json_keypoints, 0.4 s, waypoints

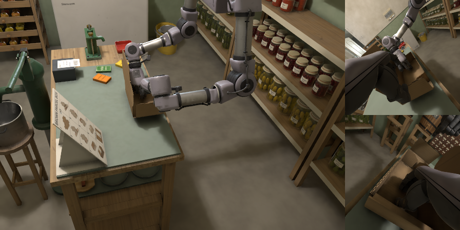R 333 -47 829, -3 -1 -100, -1 100 -1, 24, tips 15 29 124, 22 68 125, 5 68 124, -11 41 64, -27 38 58. L 328 157 963, 1 -24 -97, -1 97 -24, 22, tips 16 -21 109, 23 -72 109, 5 -44 74, -11 -40 66, -27 -38 59. Base. Camera 589 1114 1726, -26 -71 -66, -95 30 6
{"right": {"points": [336.0, -46.4, 948.7, 332.9, -69.3, 828.9, 332.4, -25.0, 828.6], "thumb": [15.1, 28.8, 123.6], "index": [22.4, 68.4, 124.8], "middle": [5.0, 67.8, 124.3], "ring": [-11.4, 40.7, 64.1], "little": [-27.2, 38.0, 58.4]}, "left": {"points": [327.7, 185.9, 1079.7, 328.1, 177.6, 958.2, 328.7, 137.1, 968.1], "thumb": [15.9, -21.0, 108.6], "index": [23.2, -71.6, 109.2], "middle": [5.0, -43.7, 74.1], "ring": [-11.3, -40.1, 65.9], "little": [-27.1, -37.6, 59.4]}, "base": [0.0, 0.0, 0.000]}

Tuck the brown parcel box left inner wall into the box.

{"right": {"points": [333.0, -48.1, 938.5, 329.7, -76.6, 819.2, 329.1, -25.6, 817.9], "thumb": [15.1, 24.1, 124.6], "index": [22.4, 70.4, 125.8], "middle": [5.0, 69.5, 125.2], "ring": [-11.5, 40.8, 63.5], "little": [-27.2, 38.0, 58.5]}, "left": {"points": [328.0, 186.0, 1079.7, 328.0, 179.0, 957.8, 328.7, 135.7, 968.5], "thumb": [15.0, -18.2, 112.6], "index": [23.2, -76.0, 115.7], "middle": [5.0, -44.2, 80.1], "ring": [-11.5, -40.1, 66.0], "little": [-27.3, -37.6, 59.5]}, "base": [0.1, 0.1, 0.000]}
